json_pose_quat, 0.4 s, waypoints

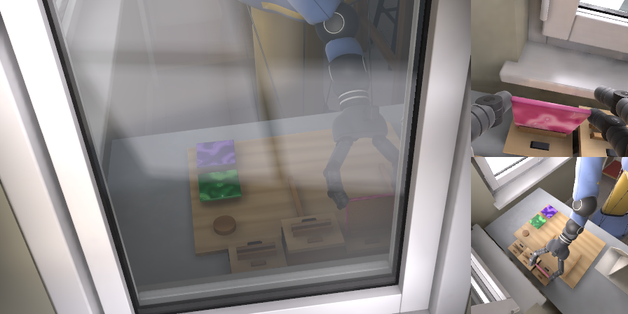R 932 -774 155, 66 -45 -60, -48 -87 11, 94, tips 0 -56 178, 15 63 178, -15 58 179. Base. Camera 1499 -1491 957, -65 46 -61, 63 77 -9
{"arm": {"position": [0.932, -0.774, 0.155], "rotation": [0.159, 0.873, -0.202, 0.415], "gripper": 0.094, "thumb": [0.000, -0.056, 0.178], "index": [0.015, 0.063, 0.178], "middle": [-0.015, 0.058, 0.179]}, "base": [0.000, 0.000, 0.000]}

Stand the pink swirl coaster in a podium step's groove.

{"arm": {"position": [0.932, -0.774, 0.154], "rotation": [0.159, 0.873, -0.202, 0.414], "gripper": 0.116, "thumb": [0.000, -0.070, 0.176], "middle": [-0.015, 0.072, 0.178]}}
